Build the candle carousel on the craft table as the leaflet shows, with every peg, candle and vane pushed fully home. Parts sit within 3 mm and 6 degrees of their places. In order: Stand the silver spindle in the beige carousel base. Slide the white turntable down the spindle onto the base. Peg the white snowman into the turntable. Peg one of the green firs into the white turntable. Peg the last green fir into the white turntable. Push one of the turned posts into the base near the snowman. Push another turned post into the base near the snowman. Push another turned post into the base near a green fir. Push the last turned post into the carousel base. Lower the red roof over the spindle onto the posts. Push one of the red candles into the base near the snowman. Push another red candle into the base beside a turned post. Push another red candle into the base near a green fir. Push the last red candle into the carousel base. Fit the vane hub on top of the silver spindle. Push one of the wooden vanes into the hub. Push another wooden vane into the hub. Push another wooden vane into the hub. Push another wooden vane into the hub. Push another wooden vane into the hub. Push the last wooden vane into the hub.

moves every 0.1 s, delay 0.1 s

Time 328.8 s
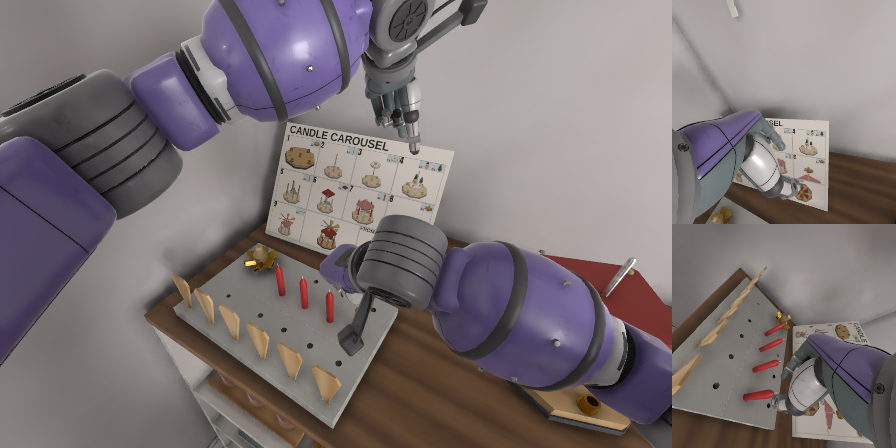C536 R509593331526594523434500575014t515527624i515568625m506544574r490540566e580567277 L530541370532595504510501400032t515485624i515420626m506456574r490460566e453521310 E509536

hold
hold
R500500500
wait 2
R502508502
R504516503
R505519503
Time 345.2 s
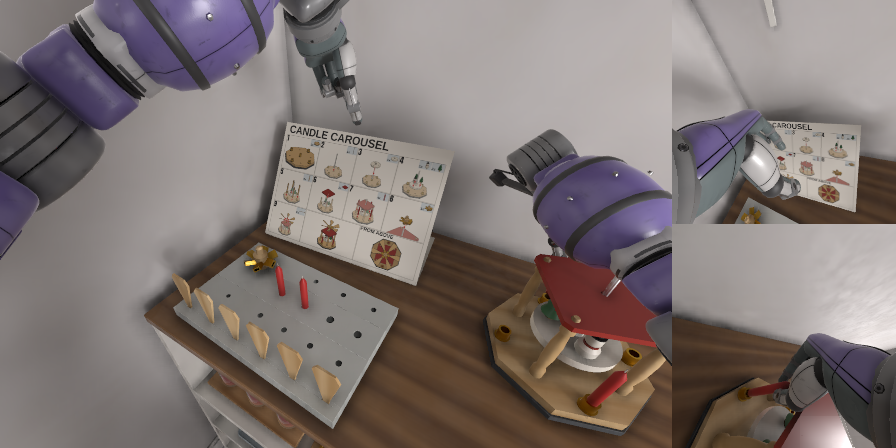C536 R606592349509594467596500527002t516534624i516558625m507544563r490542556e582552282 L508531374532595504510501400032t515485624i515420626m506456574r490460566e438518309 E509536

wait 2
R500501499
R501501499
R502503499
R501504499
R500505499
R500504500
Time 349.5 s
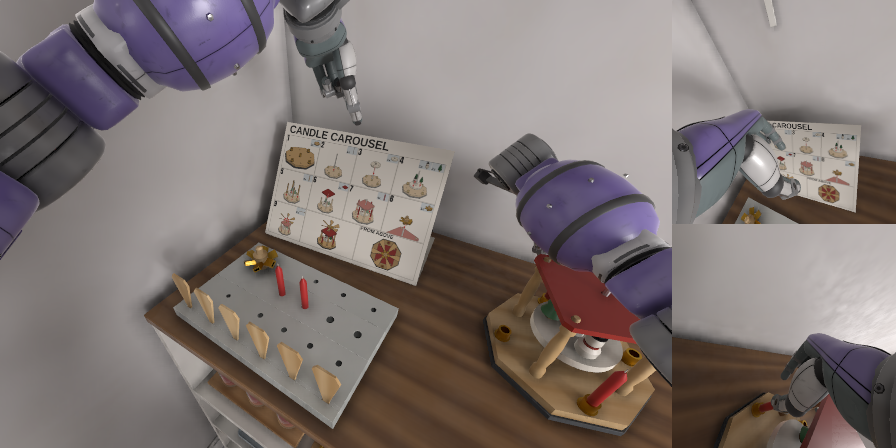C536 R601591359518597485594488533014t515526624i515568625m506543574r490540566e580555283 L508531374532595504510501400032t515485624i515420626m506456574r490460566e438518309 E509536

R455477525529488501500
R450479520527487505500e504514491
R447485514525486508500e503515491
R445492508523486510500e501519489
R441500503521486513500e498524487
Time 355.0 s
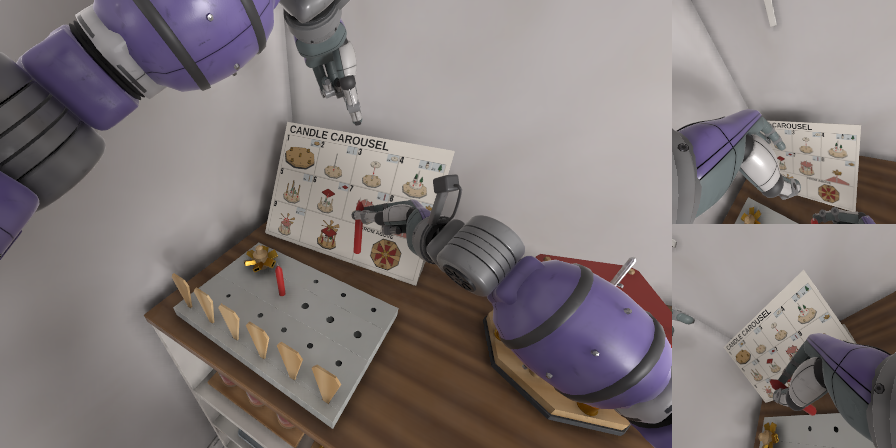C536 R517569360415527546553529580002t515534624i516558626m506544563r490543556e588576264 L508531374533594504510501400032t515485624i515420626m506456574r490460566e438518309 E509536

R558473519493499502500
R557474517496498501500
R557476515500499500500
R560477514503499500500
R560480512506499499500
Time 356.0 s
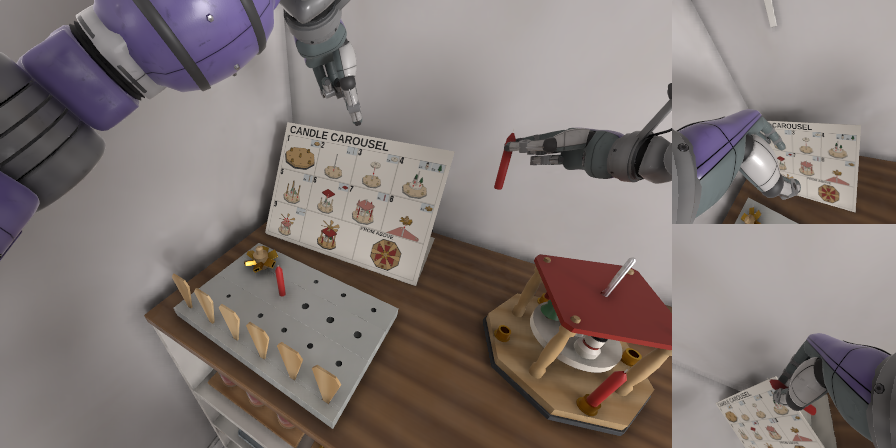C536 R581545373414522545550519585002t515534624i516558626m506545563r490543556e607554259 L508531374533594504510501400032t515485624i515420626m506456574r490460566e438518309 E509536

R564493491514499497500
R560497485512500497500t503513496
R559502476508500498500
R554507468503500499500
R545515459
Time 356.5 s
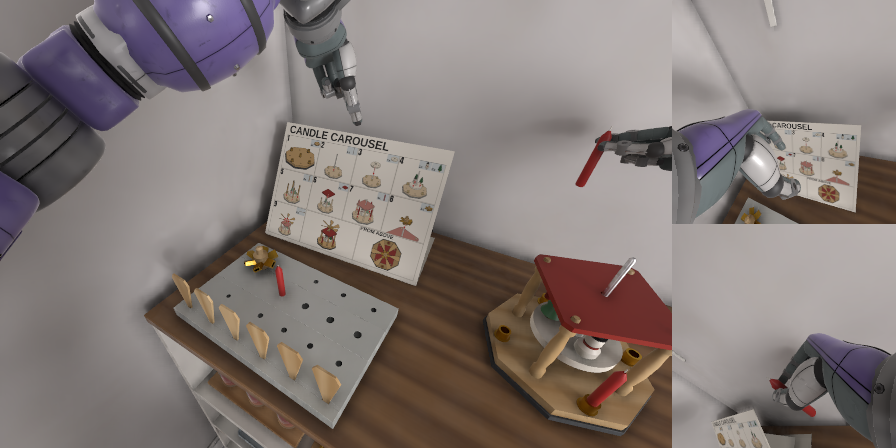C536 R616544362414517548549500587002t516534624i516558626m506545563r490543556e610555255 L508531374533594504510501400032t515485624i515420626m506456574r490460566e438518309 E509536

R537522453e517509462
R525529449e516514453
R515533449e512517450
R507539449
R501544452
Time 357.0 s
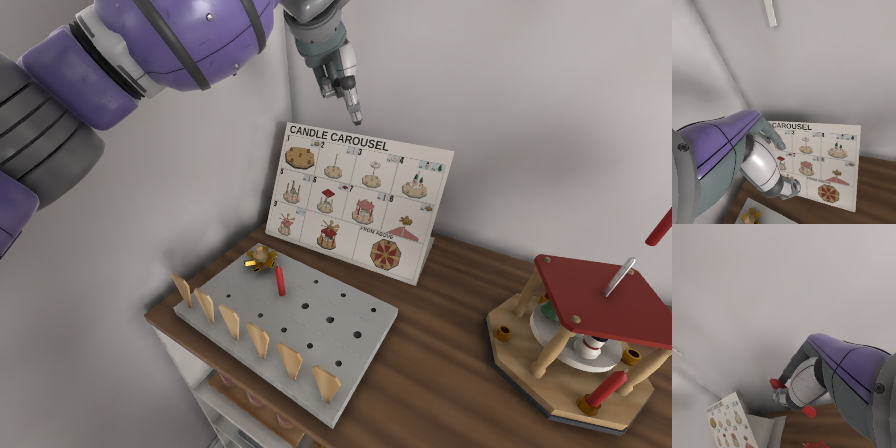C536 R628557338415518549550499587002t516534624i516558626m506545563r490543556e616561235 L508531374533594504510501400032t515485624i515420626m506456574r490460566e438518309 E509536

R496549457
R494552462
R494551473
R495546483
R496536492
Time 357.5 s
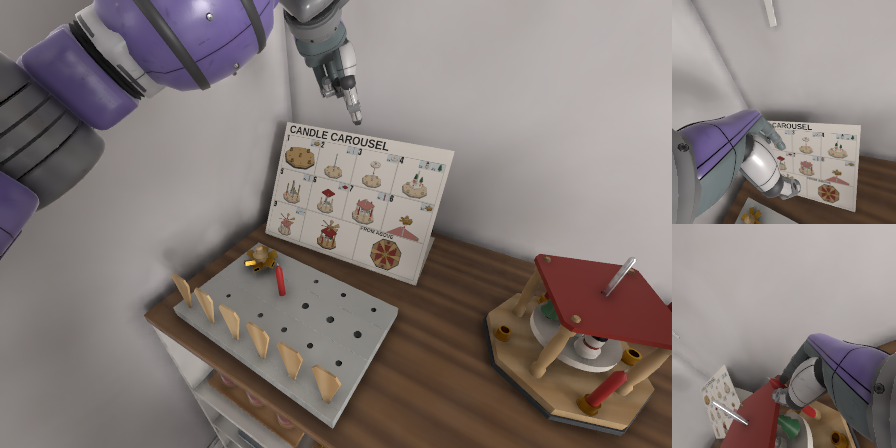C536 R626583319415517549550499587002t516534624i516558626m506545563r490543556e613572215 L508531374533594504510501400032t515485624i515420626m506456574r490460566e438518309 E509536

R498524497e495507504
R499515500e498503504
R500510500
hold
hold
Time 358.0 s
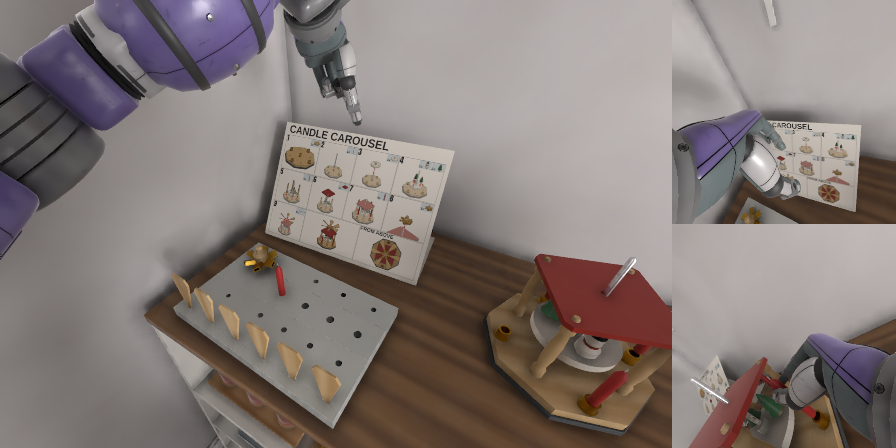C536 R626593317414517549549500587002t516534624i516558626m506545563r490543556e609577216 L508531374532595504510501400032t515485624i515420626m506456574r490460566e438518309 E509536

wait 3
R500501501
hold
R500503501
R500504501
R500505500
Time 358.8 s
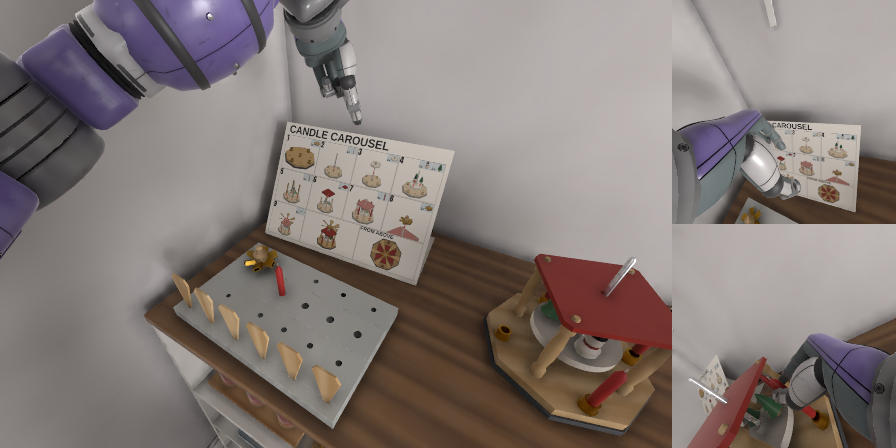C536 R626593318414517548549500587002t516534624i516558626m506545563r490543556e609577217 L508531374532595504510501400032t515485624i515420626m506456574r490460566e438518309 E509536

R500504500
R500504500
R500503500
R500504500
R500504500
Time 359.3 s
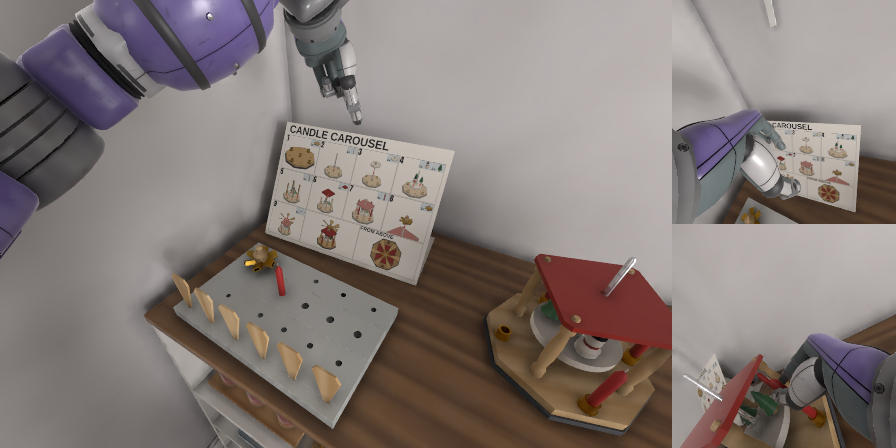C536 R626596318414517548549500587002t516534624i516558626m506545563r490543556e609578217 L508531374532595504510501400032t515485624i515420626m506456574r490460566e438518309 E509536

R500505500t500513496
R500506500
R500506500500500499500
R500505500
R500503500
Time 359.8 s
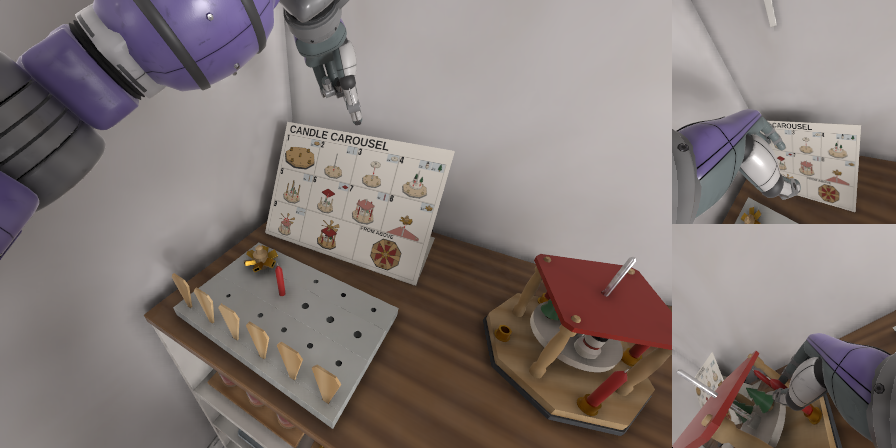C536 R626598318414518548549499587002t516534624i516558626m506545563r490543556e608579219 L508531374532595504510501400032t515485624i515420626m506456574r490460566e438518309 E509536

hold
hold
R500502500500499500500t500506498i500494498
Rt499500500i500499500
Rt500499500i500501500
Rt500499500i500502500
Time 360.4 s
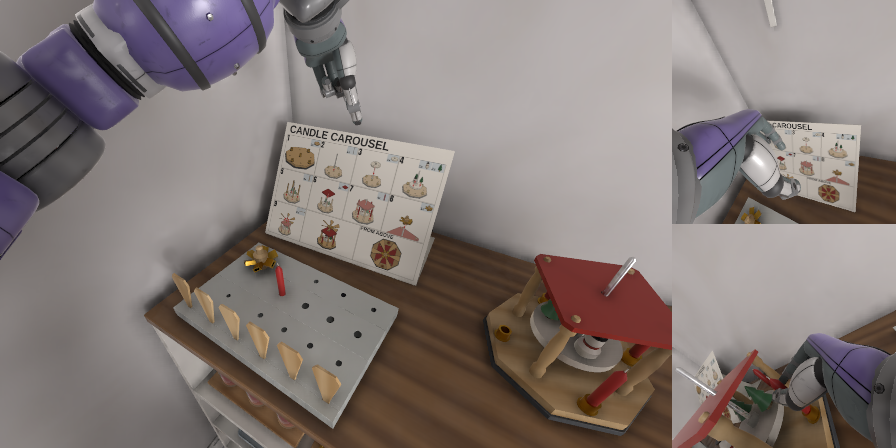C536 R626599318414518548548499588003t516533625i516558626m506545563r490543556e608579220 L508531374532595504510501400032t515485624i515420626m506456574r490460566e438518309 E509536

R500500500t500498500i500502500
Rt500497500i500503500
Rt499493500i499508500m500500503r500499504
Rt499495500m500500505r500498506
Rm500497506r500497507
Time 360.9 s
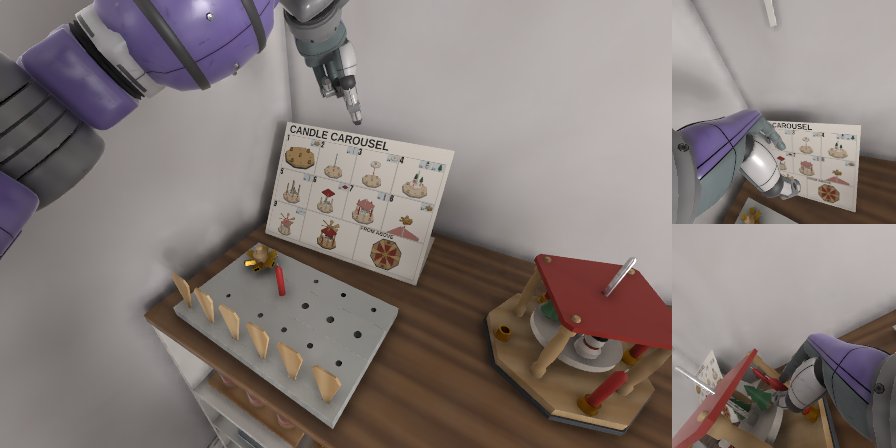C536 R626599318414518548548499588010t516529625i516563626m506545564r490543557e608579219 L508531374532595504510501400032t515485624i515420626m506456574r490460566e438518309 E509536

Rm500499506r500499505
Rm500501504r500500504
Rm500501504
hold
hold
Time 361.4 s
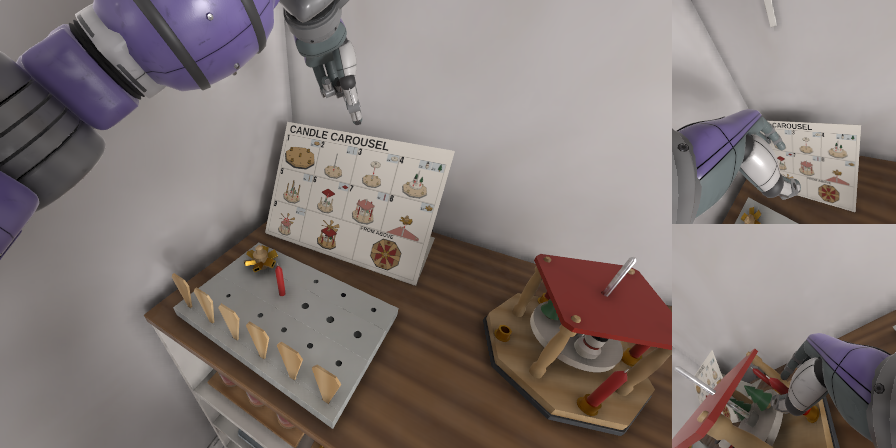C536 R626599318414518548548499588015t515526625i515568626m507544572r490541565e608579219 L508531374532595504510501400032t515485624i515420626m506456574r490460566e438518309 E509536

R501499500m500500501 L499501500t500499500i500501500
R505493497 L493508497t500494500i500506500
R509486494 L485517494500501500500t500489500i500512500
R512480491 L476528491500502500500t500496499i500504499
R513475487 L469536488500503499500t499500500i500502500
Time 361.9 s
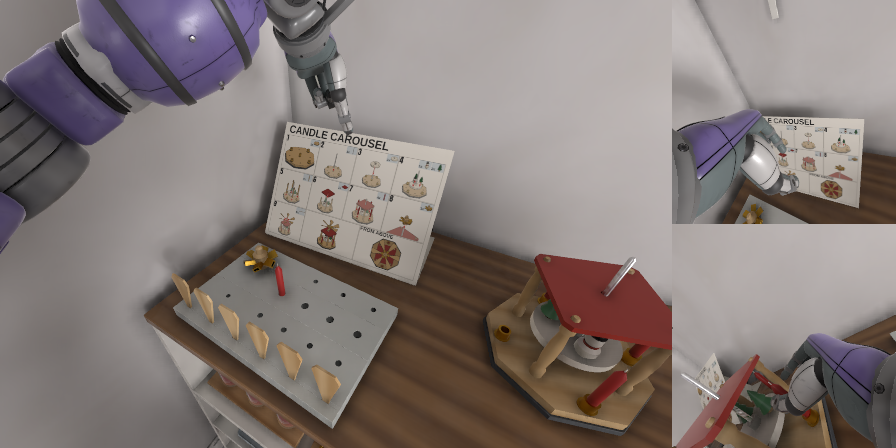C536 R628595316414518548548499588015t515526625i515568626m507543574r490541566e609578218 L504536372532595504509501400021t515478625i515428626m506456574r490460566e434521308 E509536

R508468477 L465543486499504499500t500497500i500503500
R500460468e509481458 L462548485499504500500t500497500e454526479
R492461466e505482455 L463549484499505500500t500496500
R489466468e500487460 L464551484499505499500t500497499i500504499
R491476475e497494471 L467552486499505499500t500499500i500501500
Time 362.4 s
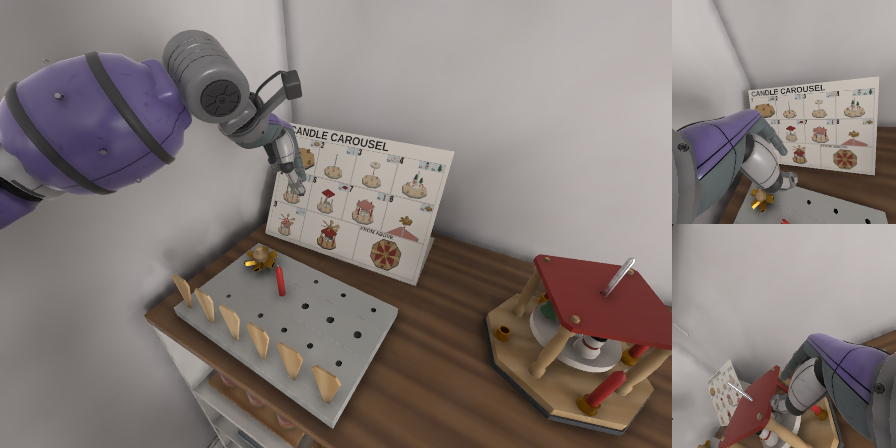C536 R629577302414519548549499587015t515526625i515568626m507543574r490541566e613570202 L485561364533594501501500400017t515475624i516432626m506456574r490460566e411535300 E509536

R494484483e497497482 L469553487500504500500t500498500i500503500
R497493492 L474552489500504500500t500495499i500506499m500500498r500500498
R499498497 L481547491t500500501i500499500m499500500r500501500
L491536495499502500500t500501500m500500501r500500501
L498526497m500500501r500500501
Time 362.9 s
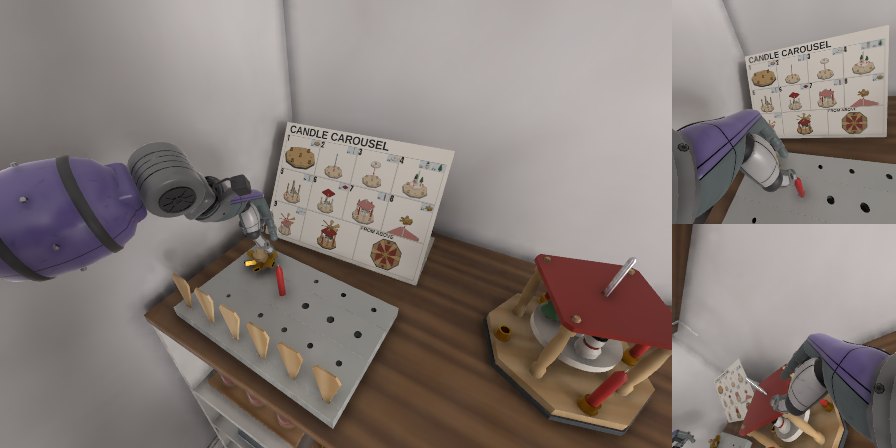C536 R627571296414518548548499587015t515526625i515568626m507543574r490541566e611567193 L471587358534594498495500400012t515473624i516435625m506456574r490460565e396545286 E509536

L501517499t500501500i499498500
L501511500
hold
hold
hold
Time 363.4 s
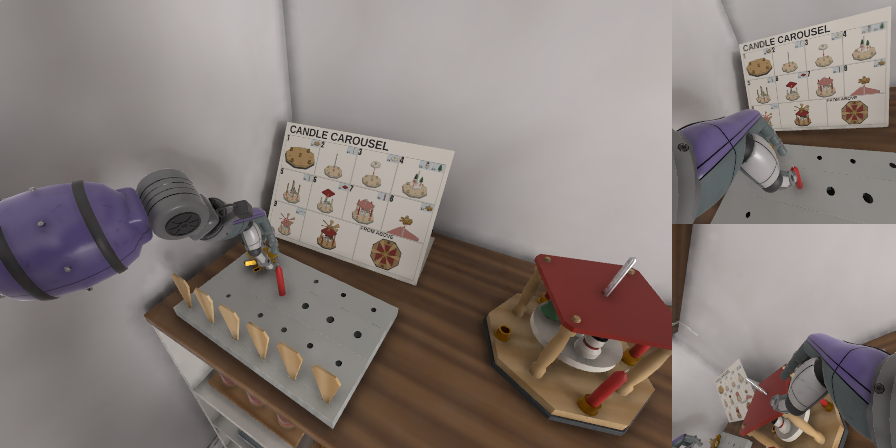C536 R627571296414518548548499588015t515526625i515568626m507543574r490541566e611567193 L471594358534594497494500400015t515474624i515432625m506456574r490460566e396549285 E509536

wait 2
L502509500
L503517500
L503520500
L502517500e502504500
L502514500501500499500e501503500
